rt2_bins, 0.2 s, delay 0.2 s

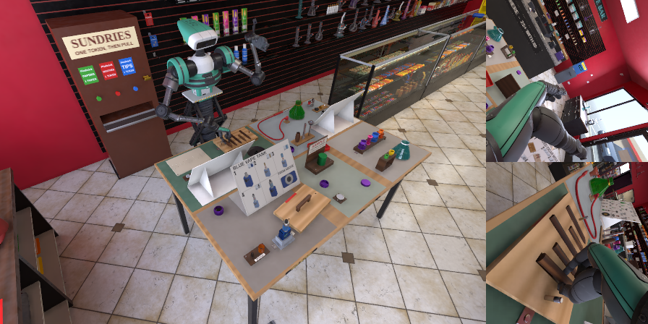R 440 -96 35, 42 -1 -91, 1 100 0, 6, tips 15 32 124, 15 62 126, 6 43 71, -10 41 63, -21 39 57. L 449 179 687, 56 -82 14, -83 -53 18, 96, tips 15 12 123, 21 -106 124, 4 -106 125, -13 -107 122, -28 -104 102. Base. Camera 1730 -935 1136, -61 46 -65, 62 79 -2

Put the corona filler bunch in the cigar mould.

0 128 128 128 128 128 128 234 128 126 128 128 129 128 128 128 128 128 128 128 128 128 128 128 128 128 128 128 128 0 128 128 128 128 128 128 128 128 128 128 128 128 128 128 128 128 128 128
